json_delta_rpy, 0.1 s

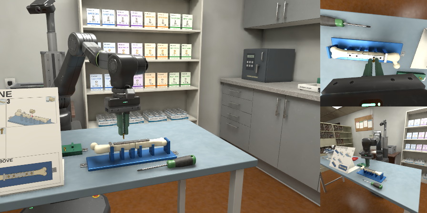R 708 230 959, 0 0 -100, 15 -99 0, 8. Base. Camera 1522 51 1227, -91 35 -21, 36 93 1

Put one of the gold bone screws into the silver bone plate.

{"arm": {"position": {"x": -0.7, "y": -0.6, "z": -2.5}, "grip": 0.00}}
